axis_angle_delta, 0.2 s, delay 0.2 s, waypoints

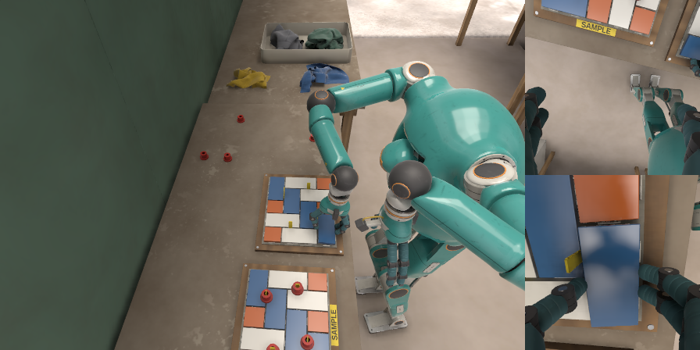R 378 97 39, 12 -3 -99, -97 19 -13, 50, tips 0 -34 145, 12 33 146, -12 33 146. L 322 346 284, 0 0 -100, 0 -100 0, 126, tips 0 75 145, 12 -74 147, -12 -74 147. Base. Camera 600 754 995, -3 -69 -72, -99 9 -5

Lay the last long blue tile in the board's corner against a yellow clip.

right position: 0.0 0.0 -0.1; rotation: -0.16 -0.99 -0.01 0.5; gripper: 5.0; thumb: 0.0 -0.1 0.0; index: 0.0 0.1 0.0; middle: 0.0 0.1 0.0
left position: 0.0 0.0 0.0
base: 0.0 0.0 0.0
